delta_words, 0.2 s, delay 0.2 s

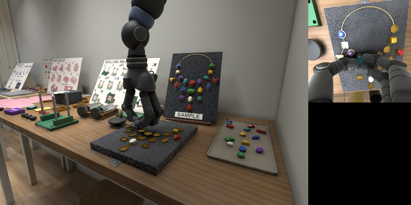R -44 183 478, 2 100 3, 74 0 -67, 1, tips 0 -14 158, 15 16 161, -15 2 157. Base. Camera 228, 0 23 97, 100 1 0

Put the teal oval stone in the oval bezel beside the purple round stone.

R left 3 down 1 cw 1 close 1t500505497i500490495m500500500 B500500500
